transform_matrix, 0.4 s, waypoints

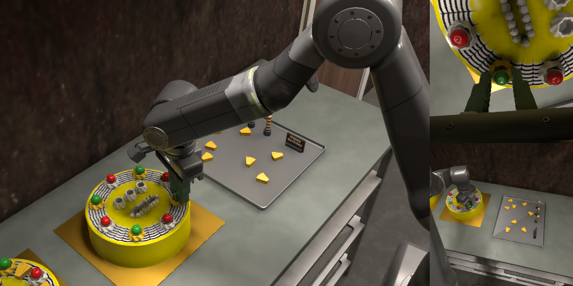R 604 62 105, 0 0 -100, 91 -42 0, 25. Base. Camera 206 617 813, 38 -67 -64, -85 -52 3
matrix: 0.418 0.909 -0.001 0.604 0.909 -0.418 0.000 0.062 0.000 -0.001 -1.000 0.105; gripper: 0.025
base: 0.000 0.000 0.000

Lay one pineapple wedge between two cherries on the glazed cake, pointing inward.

matrix: 0.449 0.893 -0.003 0.603 0.893 -0.449 0.000 0.055 -0.002 -0.002 -1.000 0.121
